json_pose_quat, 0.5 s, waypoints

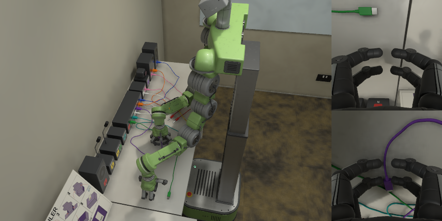R 322 164 861, 0 0 -100, 94 35 0, 14, tips 19 -15 131, 18 15 131, -18 15 131, -18 -15 130. L 275 544 925, 0 0 -100, -1 100 0, 13, tips 19 15 130, 18 -15 131, -18 -15 130, -18 15 131. Base. Camera -31 1261 2249, 20 -69 -70, -97 -24 -4
{"right": {"position": [0.322, 0.164, 0.861], "rotation": [0.002, -0.570, -0.822, 0.000], "gripper": 0.014, "thumb": [0.019, -0.015, 0.131], "index": [0.018, 0.015, 0.131], "middle": [-0.018, 0.015, 0.131], "ring": [-0.018, -0.015, 0.130]}, "left": {"position": [0.275, 0.544, 0.925], "rotation": [0.001, 0.003, -1.000, 0.000], "gripper": 0.013, "thumb": [0.019, 0.015, 0.130], "index": [0.018, -0.015, 0.131], "middle": [-0.018, -0.015, 0.130], "ring": [-0.018, 0.015, 0.131]}, "base": [0.000, 0.000, 0.000]}

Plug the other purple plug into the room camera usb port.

{"right": {"position": [0.321, 0.160, 0.849], "rotation": [-0.001, -0.536, -0.845, 0.000], "thumb": [0.019, -0.016, 0.131]}, "left": {"gripper": 0.014}}
